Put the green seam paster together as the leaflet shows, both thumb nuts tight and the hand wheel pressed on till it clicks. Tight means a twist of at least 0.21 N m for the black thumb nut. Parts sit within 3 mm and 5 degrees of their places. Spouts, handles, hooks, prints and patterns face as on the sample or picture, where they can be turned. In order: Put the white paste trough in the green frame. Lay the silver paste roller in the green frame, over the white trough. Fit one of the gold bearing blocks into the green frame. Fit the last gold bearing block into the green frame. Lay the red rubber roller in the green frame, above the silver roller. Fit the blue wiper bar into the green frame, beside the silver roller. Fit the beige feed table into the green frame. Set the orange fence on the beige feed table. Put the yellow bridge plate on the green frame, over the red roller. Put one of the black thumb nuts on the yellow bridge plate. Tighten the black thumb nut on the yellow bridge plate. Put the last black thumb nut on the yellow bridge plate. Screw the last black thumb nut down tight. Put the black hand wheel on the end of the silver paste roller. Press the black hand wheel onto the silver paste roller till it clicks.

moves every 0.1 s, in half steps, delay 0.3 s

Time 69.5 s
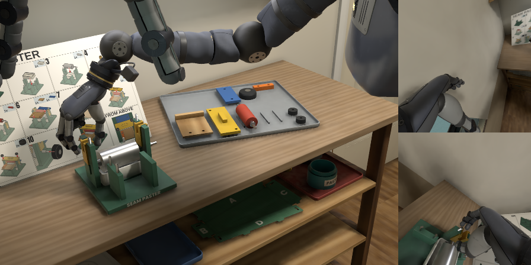C529 R434625467500600497416498446034t515522624i524571626m506571625r490541563l478540556e529584508 L482526320500600500599500489096t515512623i521394624m504394625r487393622l472396602e555533290

R500460500r500500501l501500501
R500474500
R500488500l500500501
Rl500499501
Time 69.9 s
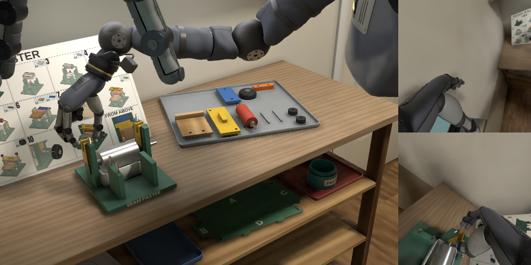C529 R434618468500600497416498446034t515522624i524571626m506571625r490541565l478540558e527582509 L482526320500600500599500489096t515512623i521394624m504394625r487393622l472396602e555533290

hold
hold
R509494512500502500500t500494500i499506499m500506500
R518490528
R531494552500504500500
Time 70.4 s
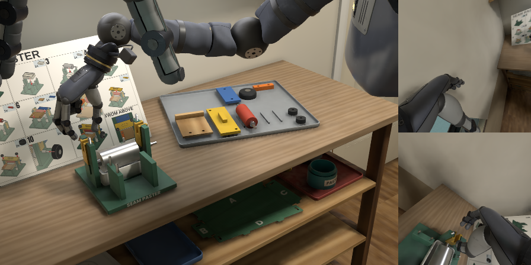C529 R434616468500600497416498446034t515522624i524571626m506571625r490540566l479539559e527582510 L482526320500600500599500489096t515512623i521394624m504394625r487393622l472396602e555533290

R542502569500506500500
R551510581499506498500
R557512586499508498500
R561514585500508500500
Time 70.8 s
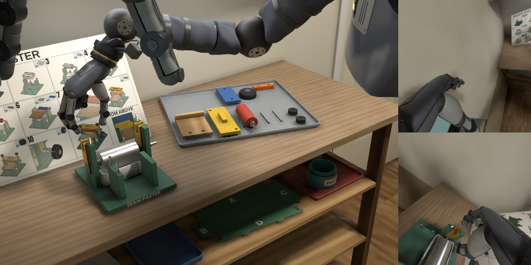C529 R439615476499600498414498449045t515517624i523577625m506577625r490540566l479539559e534584518 L482526320500600500599500489096t515512623i521394624m504394625r487393622l472396602e555533290

R562514583500508500500
R565514580502506499500
R571514576502506499500
R574514573499508498500
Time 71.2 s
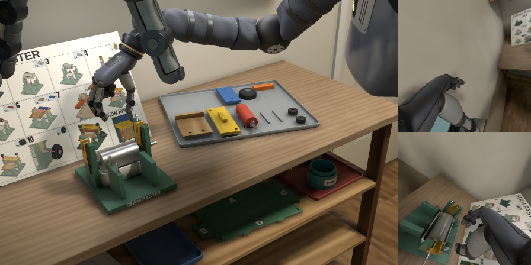C529 R452617494499600497411498454045t515517624i523577625m506577625r490540566l479539559e549585530 L482526321500600500599500489096t515512623i521394624m504394625r487393622l472396602e555533290

R575514571499508498500
R578514566502508499500
R583516560502508499500
R586516557499508498500
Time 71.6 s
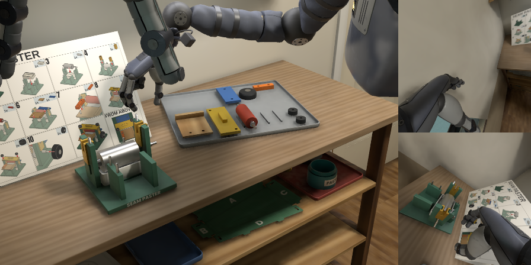C529 R467620511499600498409499459045t515517624i523577625m506577625r490540566l479539559e567583541 L482526321500600500599500489096t515512623i521394624m504394625r487393622l472396602e555533290

R588514555499508498500
R590514550502508499500e593454522
R593514545502506499500e593454514
R596514542499506498500e592458504
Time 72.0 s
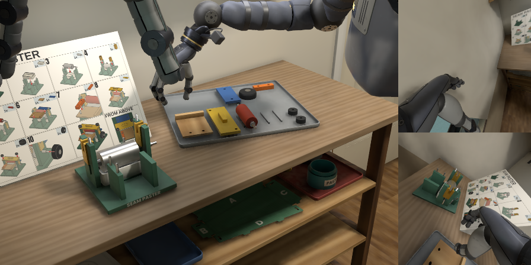C529 R485624524500600498407499464045t515517624i523577625m506577625r490540566l479539559e588575550 L482526321500600500599500489096t515512623i521394624m504394625r487393622l472396602e555533290

R597516538499508498500
R598518533501508498500
R598518531501506498500
R586526528501506498500
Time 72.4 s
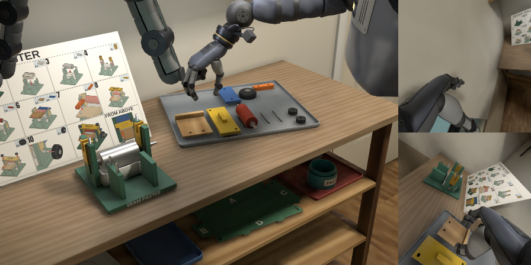C529 R505626534499600499405499469045t515517624i523577625m506577625r490540566l479539559e609566550 L482526321500600500599500489096t515512623i521394624m504394625r487393622l472396602e555533290

R570534522501506498500
R542534511
R518532505
R505530503500500500500
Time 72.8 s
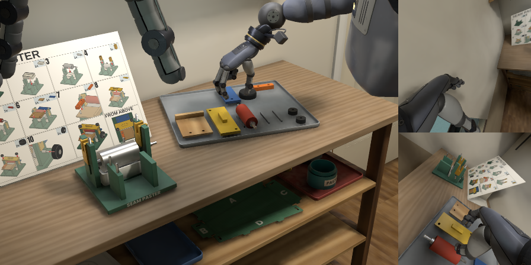C529 R527632541500600500403500475045t515517624i523577625m506577625r490540566l479539559e625563543 L482526320500600500599500489096t515512623i521394624m504394625r487393622l472396602e555533290

R500526500
R499516498
hold
R500500500
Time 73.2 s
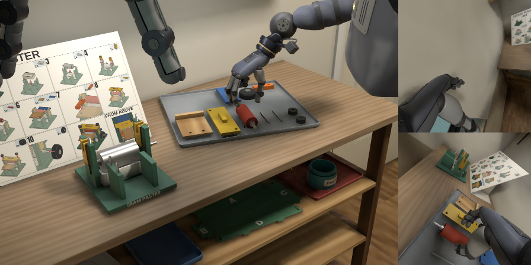C529 R529638542500600500403500475045t515517624i523577625m506577625r490540566l479539559e626564542 L482526321500600500599500489096t515512623i521394624m504394625r487393622l472396602e555533290

hold
R500502500
R498512501
R498524501
R500530500
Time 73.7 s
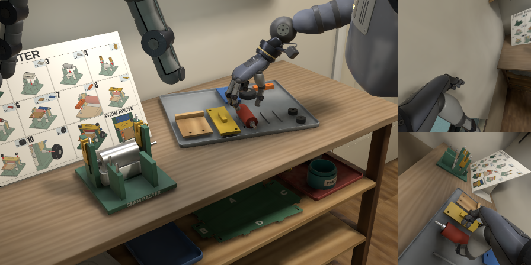C529 R529639542500600500403500475045t515517624i523577625m506577625r490540566l479539559e626565542 L482526321500600500599500489096t515512623i521394624m504394625r487393622l472396602e555533290

R500530500
R500524500
R500516500
R500510500
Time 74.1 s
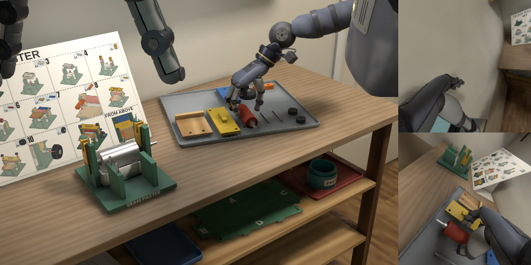C529 R529645542500600500403500475045t515517624i523577625m506577625r490540566l479539559e624567541 L482526321500600500599500489096t515512623i521394624m504394625r487393622l472396602e555533290

hold
hold
hold
Rt500507500i500496500m500495500
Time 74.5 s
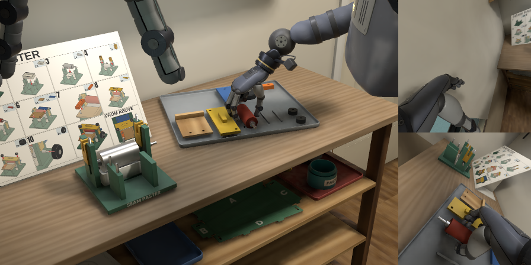C529 R529648542500600500403500475045t515517624i523577625m506577625r490540566l479539559e624569541 L482526321500600500599500489096t515512623i521394624m504394625r487393622l472396602e555533290

hold
Ri500496500m500495500
Rt500505500i500496501m500495500
Rt500501500m500495500
Rt500499500i500496500m500500499
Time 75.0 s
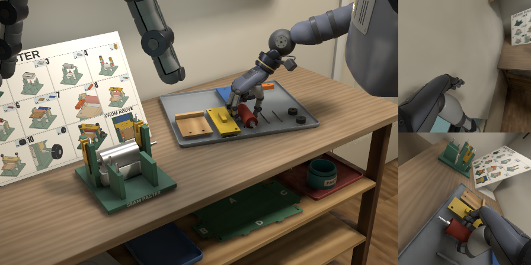C529 R529648542500600500403500475035t515522625i523573625m506572625r490540566l479539559e624569541 L482526321500600500599500489096t515512623i521394624m504394625r487393622l472396602e555533290

Rt501506499i500498499m500497499
Rt501517496i500494498m500493498r500500498l500501498
Rt502526492i499490497m500488496r500500497l501500497
Rt502527492i499488497m499487496l501501497
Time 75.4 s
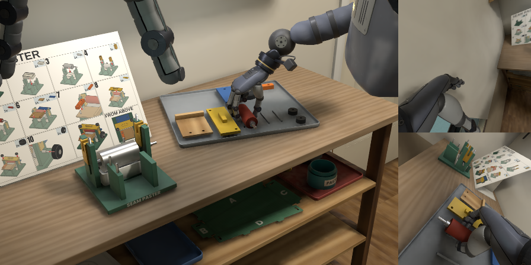C529 R529648542500600500403500475034t515522625i524570626m506571625r490540566l479539559e624569541 L482526320500600500599500489096t515512623i521394624m504394625r487393622l472396602e555533290

R499484496500502500500i498487497r500500497l501501497
R495460491500504500500t502525492r500500497
R487444475500508500500l500500498
R474440451500516500500i499487497r500500497l500500498
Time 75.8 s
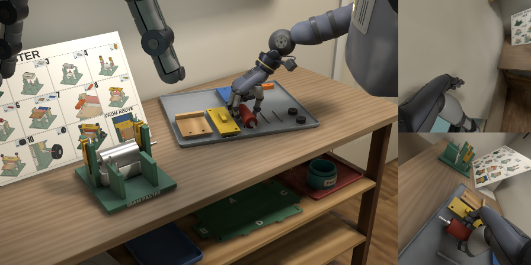C529 R529647541500600500403500476030t515525624i524570625m506570625r490540563l479540556e624568540 L482526321500600500599500489096t515512623i521394624m504394625r487393622l472396602e555533290

R465448431500524500500
R458460420500528500500m500487495r500501497l500501498
R452468416500530500500e468590434
R446470417500532500500e451594426
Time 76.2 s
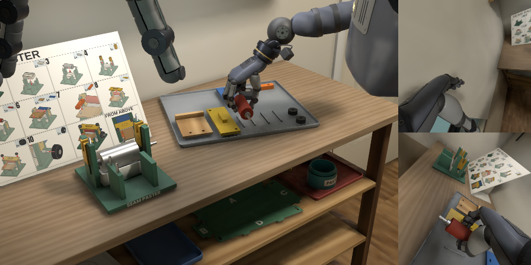C529 R523634530500600500401500489030t515525624i523570625m506570625r490540559l479540553e626572536 L482526321500600500599500489096t515512623i521394624m504394625r487393622l472396602e555533290

R442470423500532500500r499501499l500501499
R438470426500532500500
R435470429500534500500
R432470432500534500500r500501499l500500499
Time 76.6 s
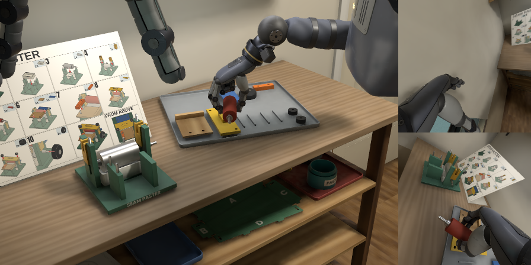C529 R513629514500600500401500510030t515525624i523570625m506570625r490541557l478541552e615591521 L482526321500600500599500489096t515512623i521394624m504394625r487393622l472396602e555533290

R428470435500532500500
R423470440500532500500
R421468445500532500500e379516458
R417468448500532500500e374496495
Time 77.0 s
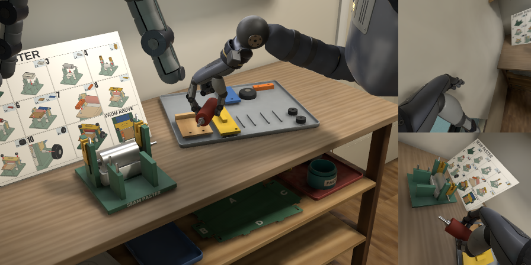C529 R498622499500600500406500535030t515525624i523570625m506570625r490542556l478542551e593605505 L482526321500600500599500489096t515512623i521394624m504394625r487393622l472396602e555533290

R415470455500532500500e370482509
R413470462500532500500e372472502
R410470467500532500500e382470476
R407470470501532502500e393468450
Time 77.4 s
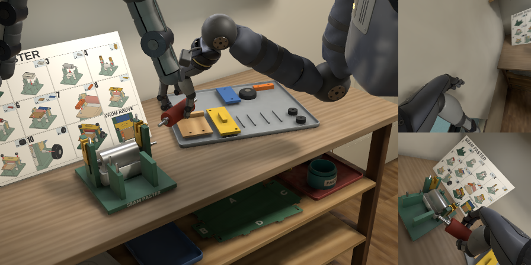C529 R478615486500600500420500560030t515525624i523570625m506570625r490543556l478542551e566606500 L482526321500600500599500489096t515512623i521394624m504394625r487393622l472396602e555533290

R411476470501530502500e408464442
R416488475500526500500e421462447
R433510483498522501500e445470459
R456534489499514502500
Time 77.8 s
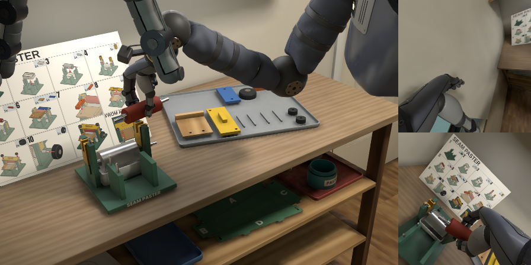C529 R460610480500600500434500575030t515525624i523570625m506570625r490543556l478542551e542598492 L482526320500600500599500489096t515512623i521394624m504394625r487393622l472396602e555533290

R476542496501508502500
R491536498
R498522501
R502510499
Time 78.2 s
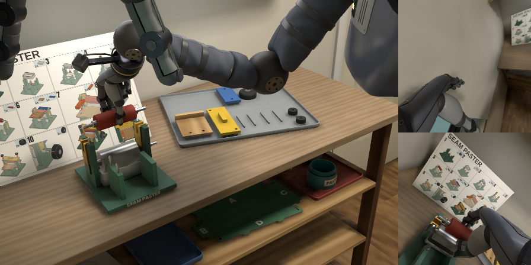C529 R449616477500600500444500583030t515525624i523570625m506570625r490543556l478542551e535594485 L482526321500600500599500489096t515512623i521394624m504394625r487393622l472396602e555533290

hold
hold
hold
R501500502
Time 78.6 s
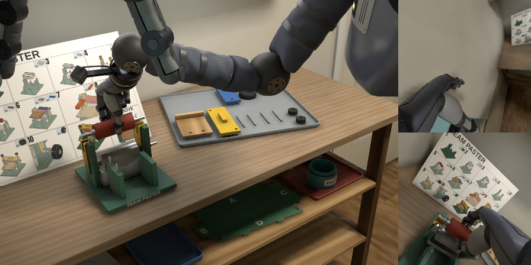C529 R449619477500600500444500583030t515525624i523570625m506570625r490543556l478542551e535595484 L482526320500600500599500489096t515512623i521394624m504394625r487393622l472396602e555533290

R501504502499496502500
R500506500
R502506499
R502506499
R500506500
R500506500
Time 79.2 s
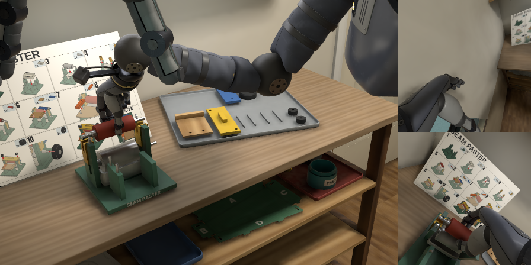C529 R449620477499600499442500582030t515525624i523570625m506570625r490543556l478542551e537595485 L482526321500600500599500489096t515512623i521394624m504394625r487393622l472396602e555533290

R500506500
R500508500
R500508500
R502510499
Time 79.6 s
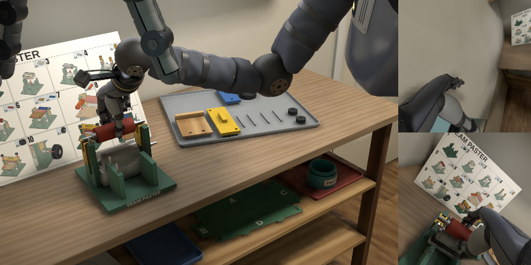C529 R449622477499600499442500582030t515525624i523570625m506570625r490543556l478542551e537596485 L482526320500600500599500489096t515512623i521394624m504394625r487393622l472396602e555533290

R502510499
R500510500
R500510500
R500510500
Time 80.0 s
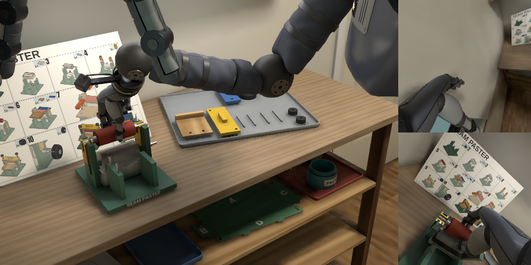C529 R449624477499600499442500582030t515525624i523570625m506570625r490543556l478542551e538596485 L482526321500600500599500489096t515512623i521394624m504394625r487393622l472396602e555533290

R502506499
R502504499
R500504500
R500504500
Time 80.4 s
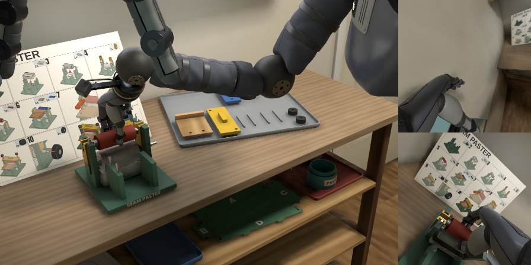C529 R449626477499600499442500582030t515525624i523570625m506570625r490543556l478542551e538596485 L482526320500600500599500489096t515512623i521394624m504394625r487393622l472396602e555533290

hold
hold
R502500499
hold
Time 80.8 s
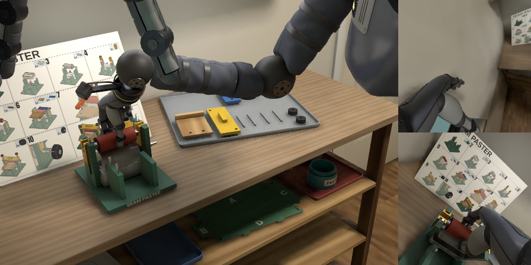C529 R449627477499600499442500582030t515525624i523570625m506570625r490543556l478542551e538596485 L482526321500600500599500489096t515512623i521394624m504394625r487393622l472396602e555533290

hold
hold
hold
hold
Rt501524492
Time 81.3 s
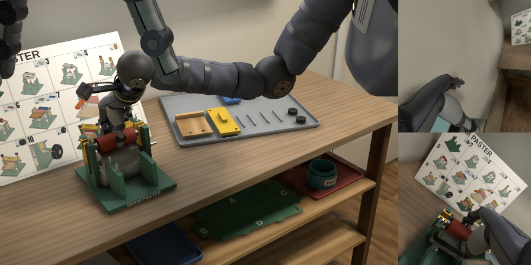C529 R449627477499600499442500582030t515525624i523570625m506570625r490543556l478542551e538597485 L482526321500600500599500489096t515512623i521394624m504394625r487393622l472396602e555533290

hold
hold
R500500500t500513497i499493499m500493498
Rt500500501i500500501m500499500
Rt500499500i500502500m500502500
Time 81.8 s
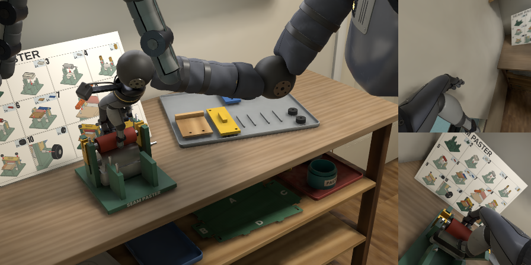C529 R449627477499600499442500582033t515524625i523572626m506571626r490543556l478542551e538597485 L482526320500600500599500489096t515512623i521394624m504394625r487393622l472396602e555533290

Rt500498500i500503500m500503500
Rt500497499i500504499m500504499
Rt500493500i500506500m500506500r500499502l500499501
Ri500503500m500504500r500497503l501498505
Rr500498506l500499504
Rr500499504l501498504
Rr500500503l501499504
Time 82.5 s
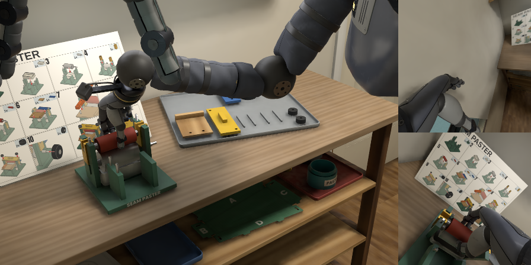C529 R449627477499600499442500582043t515519624i523577626m506576625r490542557l478541551e538597485 L482526320500600500599500489096t515512623i521394624m504394625r487393622l472396602e555533290

R500490500r500500502l501499504
R500472500r500500502
R500458500r500500502
R500456500r500500502l500500501
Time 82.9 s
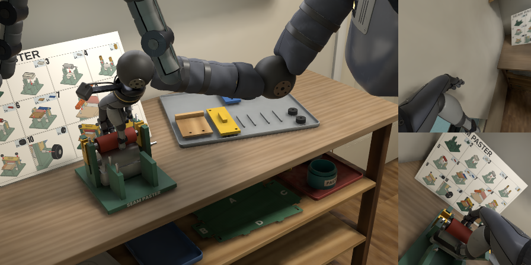C529 R449627477499600499442500582046t515516625i523577626m506577625r490540562l479539557e538596485 L482526320500600500599500489096t515512623i521394624m504394625r487393622l472396602e555533290

R500462500r500500502
R500472500
R500484500
hold
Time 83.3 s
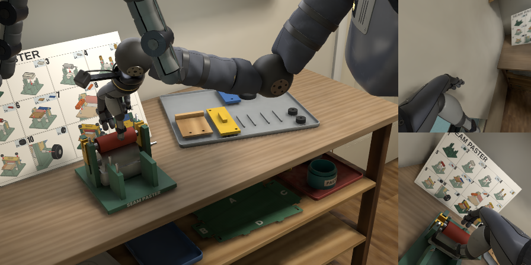C529 R449619477498600499442500582046t515516625i523577626m506577625r490540565l479539559e536595484 L482526320500600500599500489096t515512623i521394624m504394625r487393622l472396602e555533290

hold
hold
hold
R504476507t500496500i500504500m500504500
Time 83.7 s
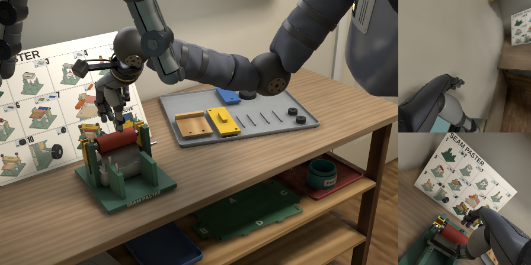C529 R449616477499600499442500582046t515516625i523577626m506577625r490540566l479539560e536595484 L482526320500600500599500489096t515512623i521394624m504394625r487393622l472396602e555533290

R511454518t500488500i500513500m500512500e492494517
R525462537500504500500t500480500i500520500m500520500e504500530
R540486555501506498500t500476498i500520500m500525500
R552508575501508498500i500513499
R556522584499508498500i500509498
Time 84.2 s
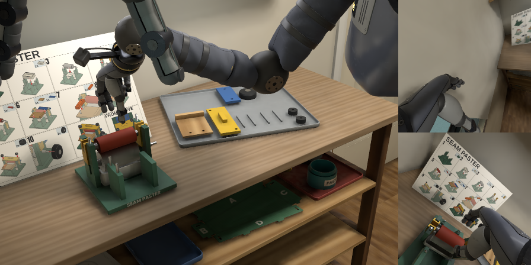C529 R451609481498600499443500582069t515505625i523589626m506589626r490540566l479539560e535594488 L482526320500600500599500489096t515512623i521394624m504394625r487393622l472396602e555533290

R559528586501508498500
R559530586501508498500
R557530586502510499500
R557530586502510499500e564512551
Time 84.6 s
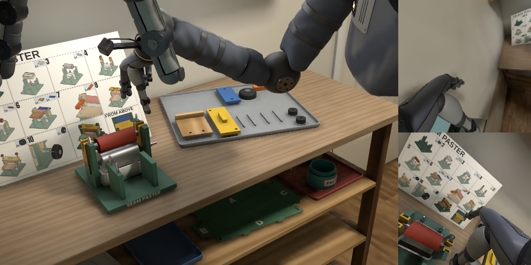C529 R463613498500600500448500586096t515488623i523603625m506607625r490540566l479539560e546599498 L482526321500600500599500489096t515512623i521394624m504394625r487393622l472396602e555533290

R559530586501508498500
R559528587501508498500
R559528586502510499500
R559528586502510499500
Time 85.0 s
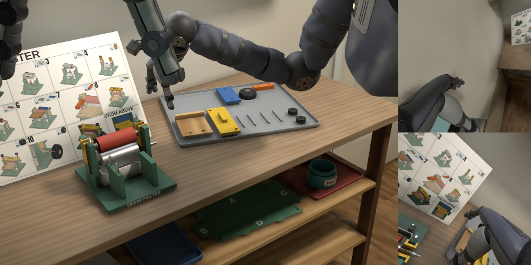C529 R477620519501600501455500589096t515488623i523604625m506607625r490540566l479539560e561602508 L482526320500600500599500489096t515512623i521394624m504394625r487393622l472396602e555533290

R559530586501508498500
R557530586501508498500e561488535
R557528586502510499500
R559528586502510499500
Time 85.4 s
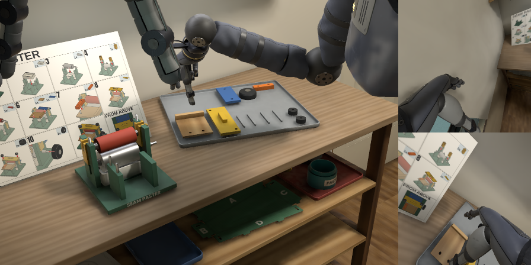C529 R489626536502600502460499592096t515488623i523604625m506607625r490540566l479539560e575602516 L482526320500600500599500489096t515512623i521394624m504394625r487393622l472396602e555533290

R559530586501508498500
R559530586501508498500
R559528586502510499500
R556528584502510499500e541482522
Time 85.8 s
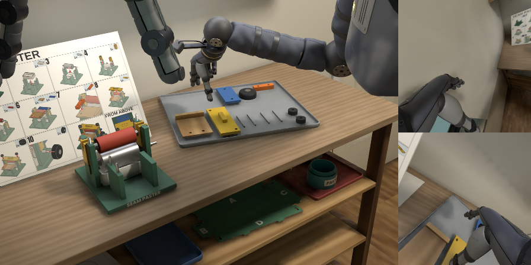C529 R501632555503600502466499594096t515488623i523604625m506607625r490540566l479539560e588599522 L482526321500600500599500489096t515512623i521394624m504394625r487393622l472396602e555533290

R553526579502508499500
R546522568502506499500
R534516549502506499500
R521514530
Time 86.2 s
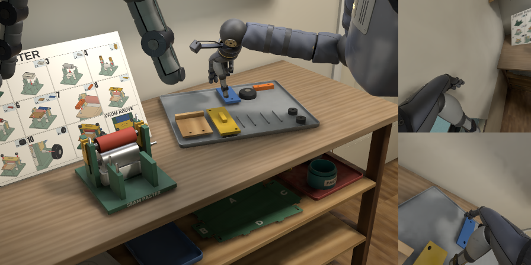C529 R513638573504600503473498596096t515488623i523604625m506607625r490540566l479539560e597595526 L482526321500600500599500489096t515512623i521394624m504394625r487393622l472396602e555533290

R510520514
R503528503
R500520500
hold
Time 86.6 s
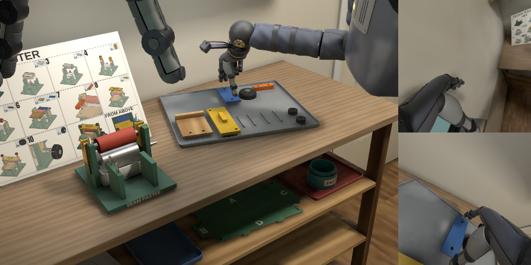C529 R519643581504600503475498597096t515488623i523604625m506607625r490540566l479539560e599594527 L482526320500600500599500489096t515512623i521394624m504394625r487393622l472396602e555533290

hold
R499500498
hold
hold
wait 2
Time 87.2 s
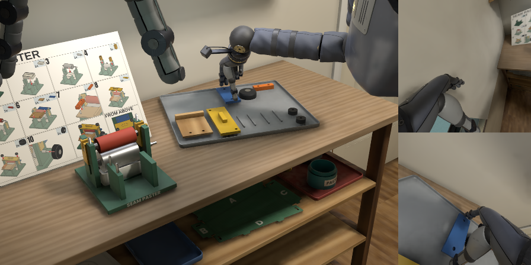C529 R519645581504600504475498597096t515488623i523604625m506607625r490540566l479539560e599595526 L482526321500600500599500489096t515512623i521394624m504394625r487393622l472396602e555533290

hold
Rt500495498i499509496m498510498
Rt499492497
Ri499509496
Ri500509496
hold
Rt500499500
hold
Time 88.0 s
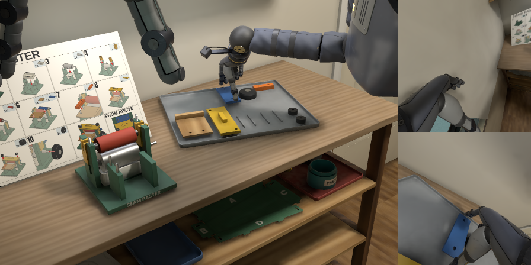C529 R519645581504600504475498597096t514481620i522611622m504616624r490540566l479539560e599595526 L482526321500600500599500489096t515512623i521394624m504394625r487393622l472396602e555533290

hold
hold
R500502500
R500504500
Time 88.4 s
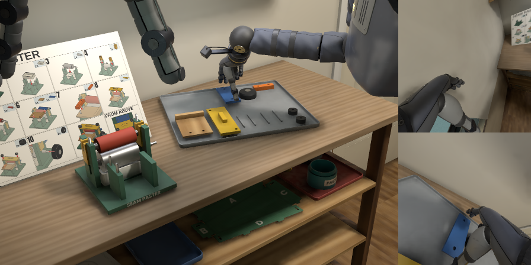C529 R519645581504600504475498597096t514480620i523617619m504616623r490540566l479539560e599595526 L482526321500600500599500489096t515512623i521394624m504394625r487393622l472396602e555533290

R500508500
R500510500
R500510500
R500510500
R500512500
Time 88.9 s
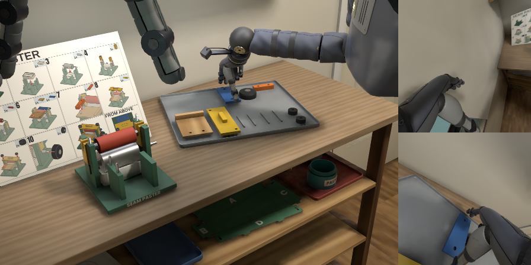C529 R519646581504600503475498597096t514480620i523617619m504616623r490540566l479539560e599595526 L482526321500600500599500489096t515512623i521394624m504394625r487393622l472396602e555533290

R501510502
R501506502
hold
hold
